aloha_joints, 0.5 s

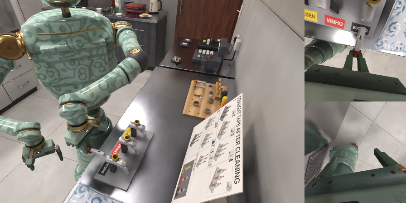R joints 18 46 -44 116 77 -109 84, 327 -250 822, 0 0 -100, 0 -100 0, 110. L joints 93 -3 -101 69 121 -96 146, 474 -59 999, -1 1 -100, 71 -71 -1, 14. Torso joints 394. Base. Camera 959 -31 1561, -71 35 -61, 43 90 2
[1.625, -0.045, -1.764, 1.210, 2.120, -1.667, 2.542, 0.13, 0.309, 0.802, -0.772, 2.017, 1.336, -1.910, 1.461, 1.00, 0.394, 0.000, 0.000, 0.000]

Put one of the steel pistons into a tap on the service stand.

[1.601, -0.042, -1.773, 1.204, 2.085, -1.642, 2.527, 0.07, 0.308, 0.802, -0.772, 2.016, 1.336, -1.909, 1.460, 1.00, 0.394, 0.000, 0.000, -0.001]
